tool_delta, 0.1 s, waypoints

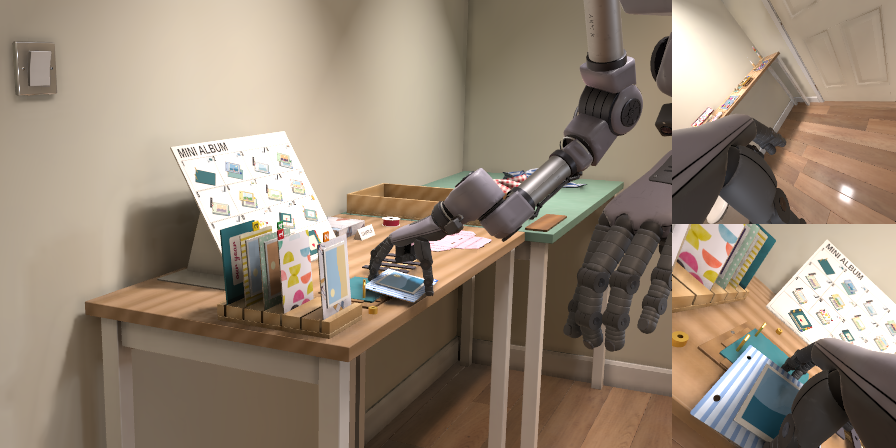R 125 415 1588, -14 99 10, -91 -17 39, 96, tips 14 -9 124, 26 101 125, 5 102 126, -12 41 58, -27 38 53. L 241 200 665, 0 100 0, 88 0 48, 96, tips 15 12 123, 26 -105 124, 5 -106 125, -16 -106 122, -40 -102 103. Base. Camera 439, 0 19 98, 100 -1 0

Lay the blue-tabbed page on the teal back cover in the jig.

R499528487501501499485t502514502i499491502m500496500r500500499l500501498 L500500501 B500499500
